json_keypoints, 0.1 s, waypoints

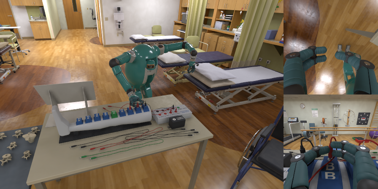R 571 -576 195, 92 -39 4, -39 -92 5, 2, tips 0 -11 129, 12 8 130, -12 9 130. L 443 343 196, 0 0 -100, 1 -100 0, 18, tips 0 18 129, 12 -17 131, -12 -17 131. Base. Camera 1408 -1298 912, -65 59 -49, 66 75 2
{"right": {"points": [460.6, -528.6, 190.2, 575.2, -565.5, 194.5, 566.6, -585.7, 195.6], "thumb": [0.0, -10.7, 128.7], "index": [11.5, 7.8, 130.2], "middle": [-11.5, 9.0, 130.2]}, "left": {"points": [442.4, 343.1, 315.7, 443.0, 324.0, 195.7, 442.6, 362.2, 195.7], "thumb": [0.0, 18.4, 129.3], "index": [11.5, -16.9, 130.6], "middle": [-11.5, -16.9, 130.6]}, "base": [0.0, 0.0, 0.000]}

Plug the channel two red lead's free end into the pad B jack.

{"right": {"points": [460.6, -528.9, 180.9, 574.9, -566.6, 184.2, 567.1, -585.0, 185.3], "thumb": [0.0, 5.4, 117.2], "index": [11.5, -6.3, 121.4], "middle": [-11.5, -5.8, 121.4]}, "left": {"points": [443.4, 342.4, 315.6, 443.5, 323.1, 195.6, 443.4, 361.6, 195.6], "thumb": [0.0, 18.2, 129.3], "index": [11.5, -16.6, 130.6], "middle": [-11.5, -16.6, 130.6]}}
